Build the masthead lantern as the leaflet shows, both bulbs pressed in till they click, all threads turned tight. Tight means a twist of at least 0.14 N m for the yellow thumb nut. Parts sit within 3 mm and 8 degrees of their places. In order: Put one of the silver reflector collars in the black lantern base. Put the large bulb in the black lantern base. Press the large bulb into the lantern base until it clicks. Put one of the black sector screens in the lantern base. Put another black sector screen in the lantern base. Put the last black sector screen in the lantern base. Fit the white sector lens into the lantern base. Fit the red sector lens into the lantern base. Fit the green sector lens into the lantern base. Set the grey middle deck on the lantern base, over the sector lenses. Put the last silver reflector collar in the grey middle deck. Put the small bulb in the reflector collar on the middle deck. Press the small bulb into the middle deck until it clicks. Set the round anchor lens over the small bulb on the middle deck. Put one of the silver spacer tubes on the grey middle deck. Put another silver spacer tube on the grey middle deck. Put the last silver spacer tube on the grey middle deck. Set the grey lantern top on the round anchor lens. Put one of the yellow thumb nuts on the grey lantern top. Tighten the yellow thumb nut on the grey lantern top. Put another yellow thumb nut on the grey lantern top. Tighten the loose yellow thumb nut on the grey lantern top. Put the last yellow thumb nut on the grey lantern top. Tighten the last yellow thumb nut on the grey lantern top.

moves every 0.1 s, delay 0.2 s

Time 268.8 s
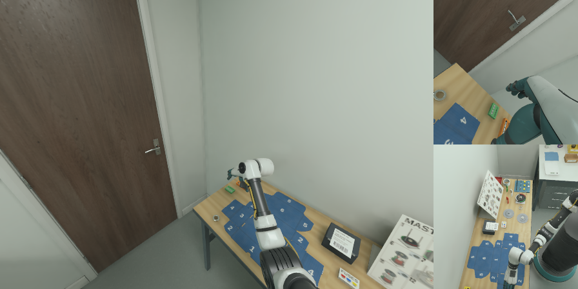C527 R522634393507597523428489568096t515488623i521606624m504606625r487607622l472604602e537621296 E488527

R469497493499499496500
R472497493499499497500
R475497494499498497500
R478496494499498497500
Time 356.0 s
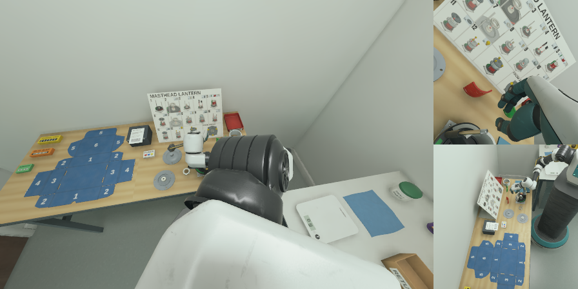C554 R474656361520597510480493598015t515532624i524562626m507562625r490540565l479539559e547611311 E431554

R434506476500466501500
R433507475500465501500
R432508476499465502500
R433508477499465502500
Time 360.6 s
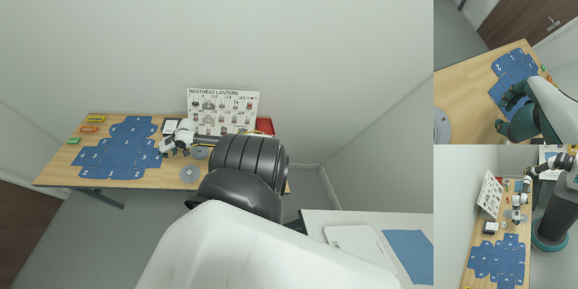C554 R436663350489598514405493470021t515529624i523565626m507565625r490540566l478539560e538605326 E431554

R535499512499478499500
R538499513499476499500
R542499514499474499500
R545499515499471500500
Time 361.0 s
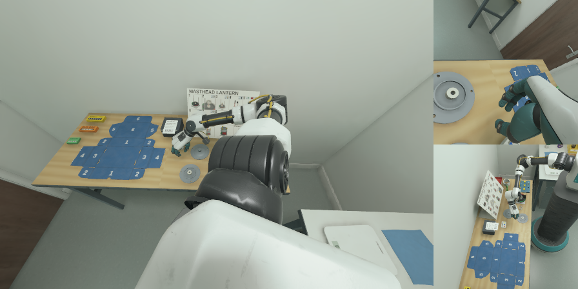C554 R451664355486599508419493442021t515529624i523565626m507565625r490540566l478539560e541579342 E431554

R552498516499467499500
R559499518499462499500
R564499519499460498500
R565500519499459498500
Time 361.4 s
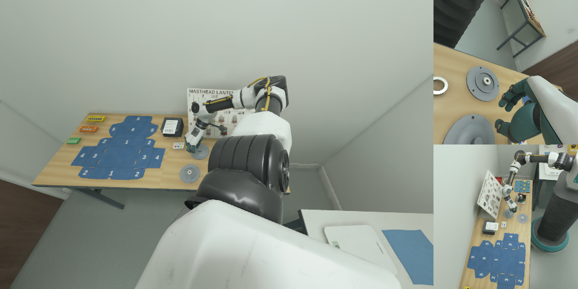C554 R469664361484599502447494415021t515529624i523565626m507565625r490540566l478539560e539569346 E431554

R564500519500460497500
R561500517500462497500
R551499514500468497500
R539499510500476498500
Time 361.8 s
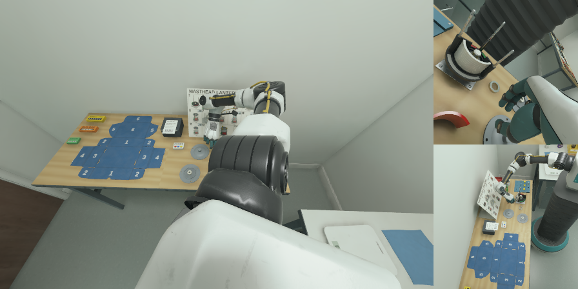C554 R494664368487599494499493400021t515529624i523565626m507565625r490540566l478539560e538574345 E431554

R522499505500486498500
R510499501
hold
hold
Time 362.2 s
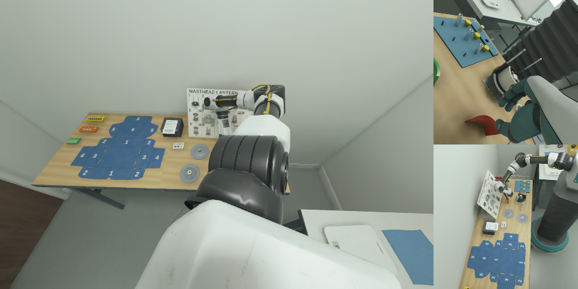C554 R510665373491599490532493406021t515529624i523565626m507565625r490540566l478539560e539576344 E431554

hold
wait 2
R499497498
hold
R499497498
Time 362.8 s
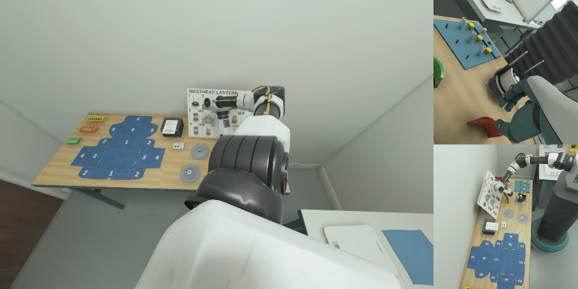C554 R510665373492599490533493406021t515529624i523565626m507565625r490540566l478539560e539576344 E431554

hold
hold
R500509499
R499520499501499500500
R498527498
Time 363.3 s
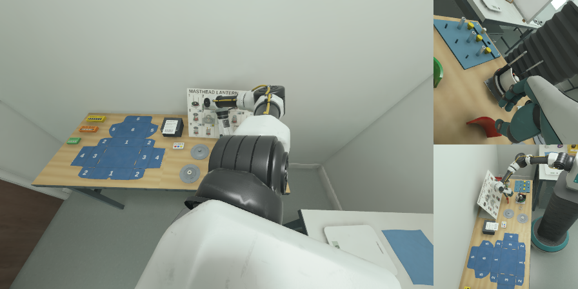C554 R510665373493599490533493406021t515529624i523565626m507565625r490540566l478539560e539576344 E431554

R498524498
R499515498500500500500
R499505498
hold
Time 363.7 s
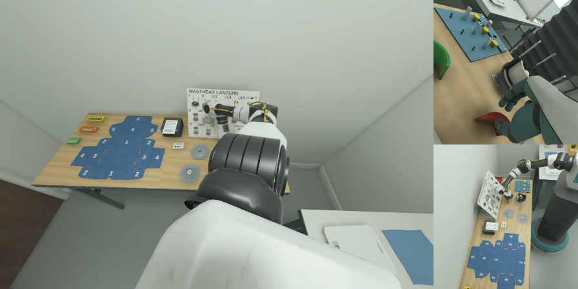C554 R510675373492599490534493406021t515529624i523565626m507565625r490540566l478539560e535590339 E431554

hold
Rt500504500i500494500m500495500
hold
Rt500504500i500494500m500495500
Rt500504501i500494500m500494500
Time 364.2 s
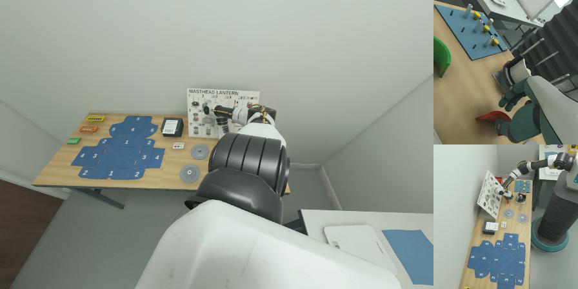C554 R510676373492599490534493406019t515530624i524563626m507563625r490540566l478539560e534592338 E431554

Rt500503500i500494500m500495500
Rt500505500i500493500m500494500
Rt500506500m500494500
hold
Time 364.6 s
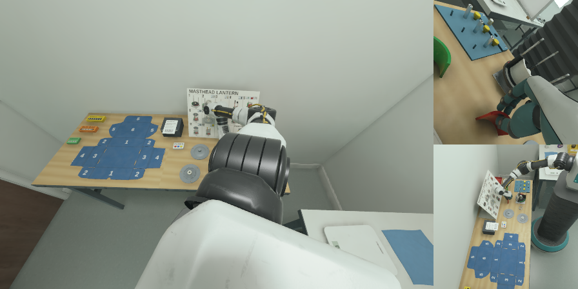C554 R510676373492599490534493406006t515535625i524555626m507556626r490540566l478539560e534592338 E431554

Rt500505498i499496498m499498498
Rt501510495i498493497m499496496r500500497l501501498
Rt501515494i498492497m499494496
R500496498r500500497l501501497
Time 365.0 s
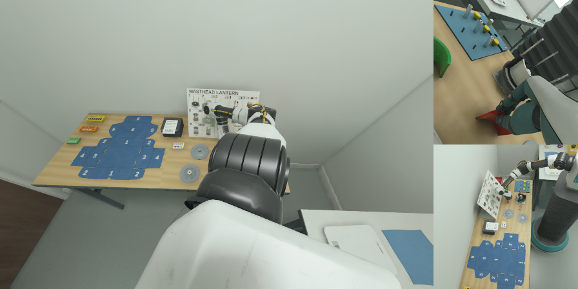C554 R510676373492599490534493406000t515537625i524552626m507553626r490540566l478539560e534592339 E431554

R500493498r500500497
R500489499t502514495i498492497r500500497l501500498
R499488498r500500497l500500498
hold
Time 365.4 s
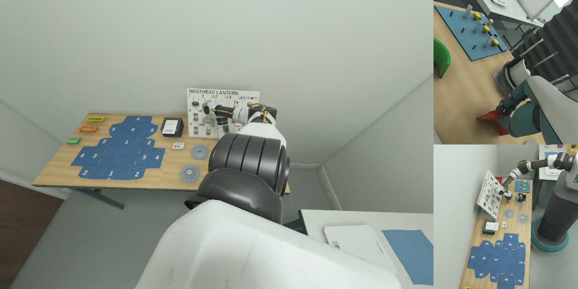C554 R510675373492599490534493406000t515538624i524551626m506552625r490540562l479540557e535591339 E431554

R499495498r500501497l500500498
R500497499
Rr500501498l500501498
hold
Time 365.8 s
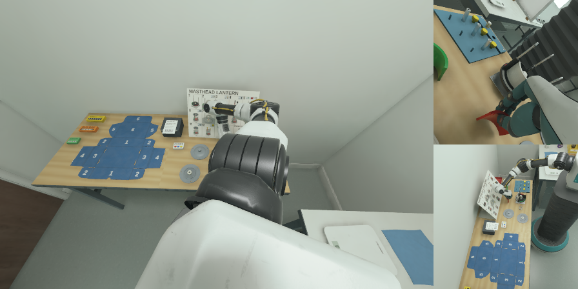C554 R510673373492599490534493406000t515538624i524551626m506553625r490540559l478540554e536588340 E431554

R494497494500503500500
R484496487500509500500r500501499l500501498
R470495479500516500500
R458493472500523500500
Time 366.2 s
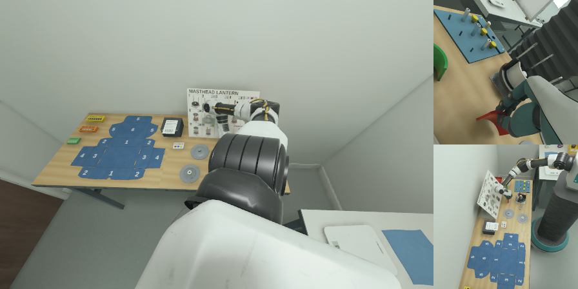C554 R509672373492599490533493406000t515538624i524551626m506553625r490541557l478541552e537587340 E431554

R448492468500527500500r500501499
R442492466500530500500
R438492467500532500500
R438491470500533500500
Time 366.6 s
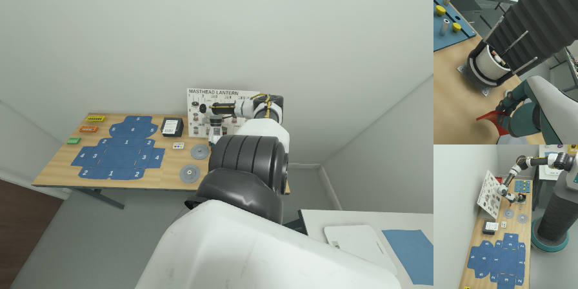C554 R494671363490599493505494400000t515538624i524551626m506553625r490542556l478542551e539582342 E431554

R436491474500533501500
R434492476500533501500
R433493479500533501500
R432492481500533501500
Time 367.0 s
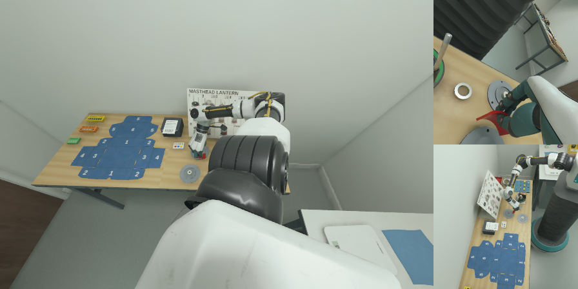C554 R470668352489599498462494408000t515538624i524551626m506553625r490542556l478542551e540581342 E431554

R431492484500533501500
R429491487500534501500
R430492491500533501500
R431492494501531501500
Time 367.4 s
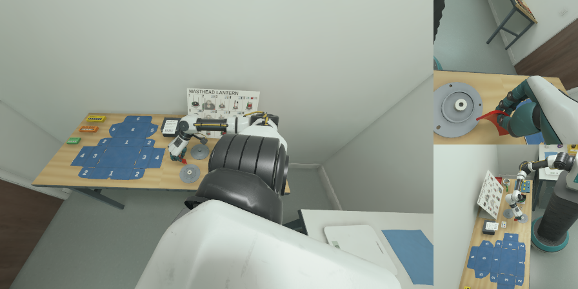C554 R444666345489599502426494433000t515538624i524551626m506552625r490542556l478542551e536599333 E431554

R439493496501527501500
R452494497501521500500
R469496498501514500500t503514495i497491496
R485497499501507500500
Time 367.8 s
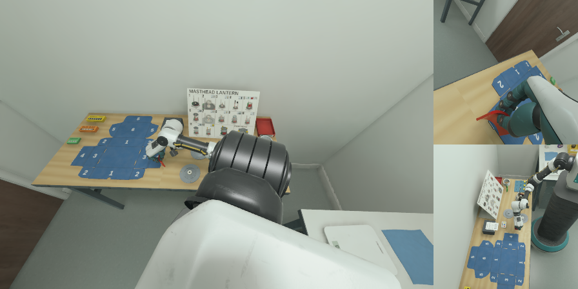C554 R418663343490599506405492469000t515538624i524551626m506552625r490542556l478542551e516622314 E431554

hold
hold
hold
hold
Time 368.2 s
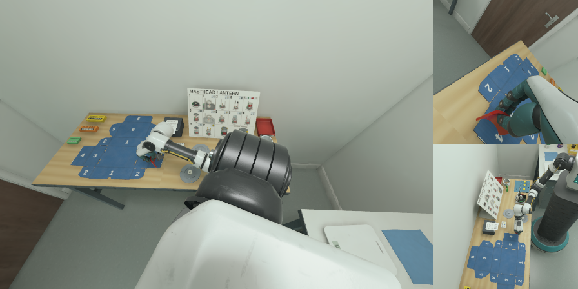C554 R410662343491599508402493481000t515538624i524550625m506552625r490542556l478542551e507625308 E431554

hold
R500499499
R500500500
hold
hold
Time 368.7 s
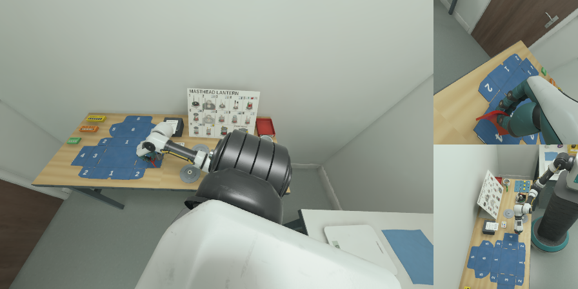C554 R410662342491599508402493481000t515538624i524550625m506552625r490542556l478542551e507625308 E431554

hold
hold
B503504496
B509510488
B516517479
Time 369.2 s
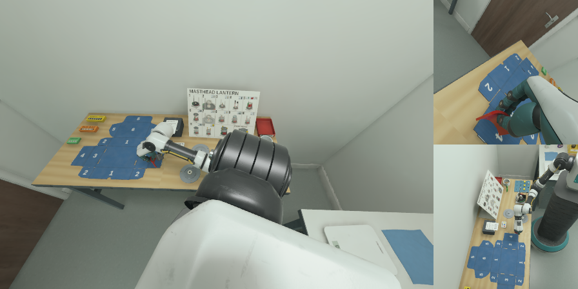C554 R410663343491599508402493481000t515538624i524550625m506552625r490542556l478542551e507625308 E431554

B522523471
B527529464
B533535457
B538540451
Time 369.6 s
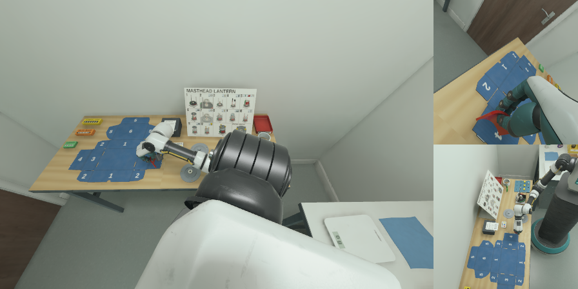C554 R409662342491599508402492481000t515538624i524550625m506552625r490542556l478542551e505626306 E431554

B542543446
B545546442
B547548439
B549549437
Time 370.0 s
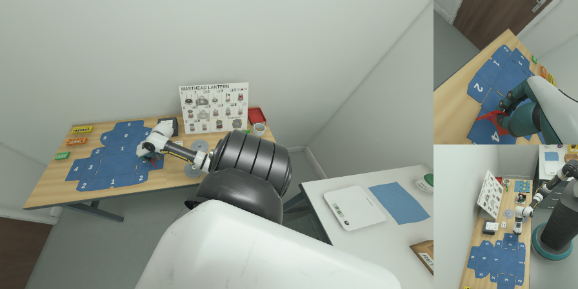C554 R410662343491599508402492481000t515538624i524550625m506552625r490542556l478542551e506626307 E431554

B549549436
B549549437
R499499500 B547547440
B544545443
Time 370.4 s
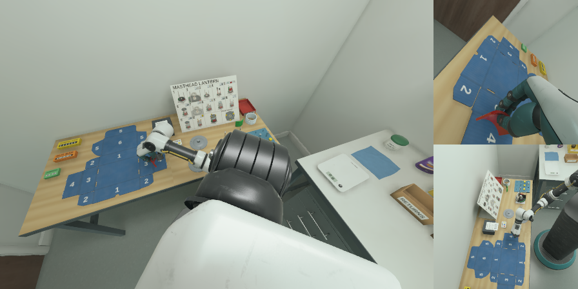C554 R410663343491599508402493481000t515538624i524550625m506552625r490542556l478542551e506625308 E431554

B541542446
B537539451
B532534458
B526528465
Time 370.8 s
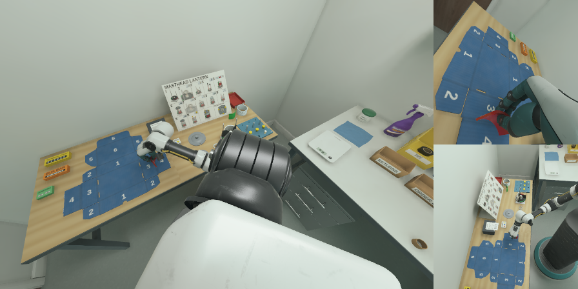C554 R411663343491599508402493481000t515538624i524550625m506552625r490542556l478542551e507625309 E431554

B520521473
B514515481
B508508490
hold
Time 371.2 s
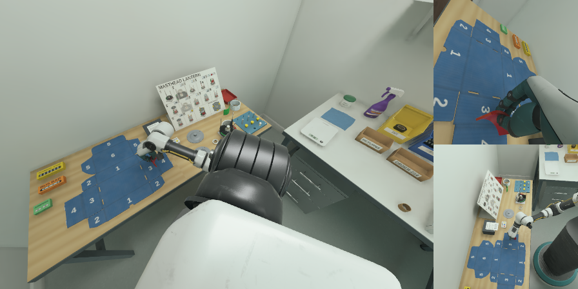C554 R411663344491599508402493481000t515538624i524550625m506552625r490542556l478542551e508625309 E431554

hold
hold
hold
hold
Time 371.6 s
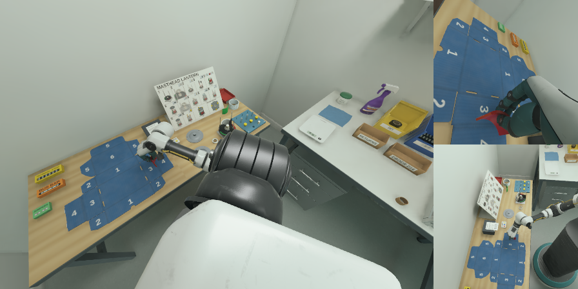C554 R411663343491599508402493481000t515538624i524550625m506552625r490542556l478542551e508625308 E431554

hold
hold
hold
hold
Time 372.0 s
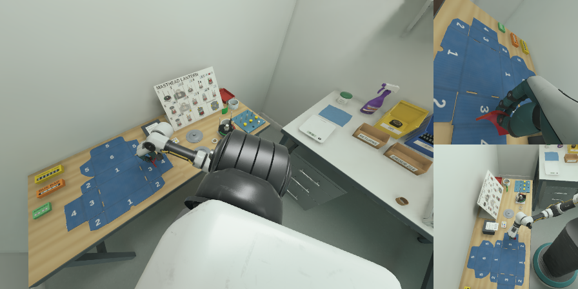C554 R410663343491599508402493481000t515538624i524550625m506552625r490542556l478542551e507625308 E431554

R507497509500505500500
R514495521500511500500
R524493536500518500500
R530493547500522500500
